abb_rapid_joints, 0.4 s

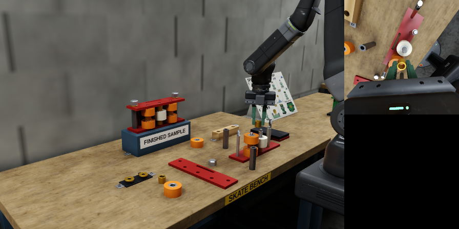R joints -6 24 111 1 45 63, 411 -25 141, 0 1 -100, -84 -54 0, 24. Torso joints 510. Base. Camera -263 1031 504, 72 -64 -26, -67 -74 -1
MoveAbsJ [-6.3,23.6,111.3,0.8,45.1,62.8], vmax, fine, tool0;
g_MoveTo 23.7;
Set_torso [510.2];
Set_base [0.0,0.0,0.0];

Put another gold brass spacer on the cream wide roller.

MoveAbsJ [-1.9,24.9,110.5,0.1,44.6,58.9], vmax, fine, tool0;
g_MoveTo 0.0;
Set_base [0.0,0.1,0.0];
